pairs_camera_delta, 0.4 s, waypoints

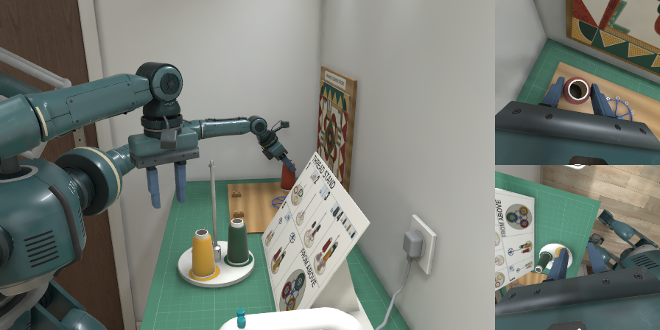R -144 60 735, 1 94 33, -86 18 -48, 36. L 157 4 1499, 60 69 41, 24 34 -91, 49. Base. Camera 605, -1 -94 -33

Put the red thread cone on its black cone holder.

R: position x=+0 y=+0 z=+0 | L: position x=+0 y=-9 z=-4 grip=-5
